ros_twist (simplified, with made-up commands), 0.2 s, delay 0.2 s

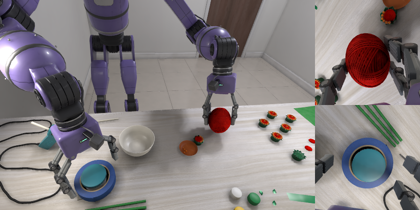R 739 -3 54, 22 14 -96, 57 -82 1, 124. L 585 431 73, 39 6 -92, -49 -83 -27, 75. Camera 1004 114 514, -75 14 -65, 14 99 5

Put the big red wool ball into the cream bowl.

right_twist: {linear: {x: -0.119, y: -0.058, z: 0.189}, angular: {x: -0.11, y: -0.29, z: 0.03}}
right_gripper: {position: 0.124}
left_twist: {linear: {x: 0.031, y: -0.224, z: 0.081}, angular: {x: -0.06, y: 0.19, z: -0.29}}
left_gripper: {position: 0.071}
